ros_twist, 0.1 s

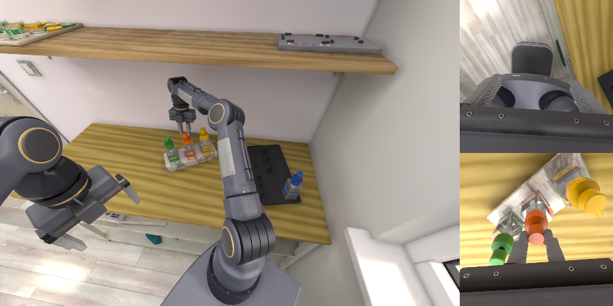R 567 -446 190, -7 16 -98, -90 -44 -1, 26. L 307 -24 369, 0 0 -100, 0 -100 0, 110. Base. Head -54 47. Camera 17 -64 730, 40 -55 -74, -81 -59 0

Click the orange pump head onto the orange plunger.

right_twist: {linear: {x: 0.000, y: 0.000, z: 0.000}, angular: {x: 0.00, y: 0.00, z: 0.00}}
right_gripper: {position: 0.016}
left_twist: {linear: {x: 0.000, y: 0.000, z: 0.000}, angular: {x: 0.00, y: 0.00, z: 0.00}}
left_gripper: {position: 0.110}
cmd_vel: {linear: {x: 0.000, y: 0.000}, angular: {z: 0.00}}
head: {pan: 0.00, tilt: 0.00}
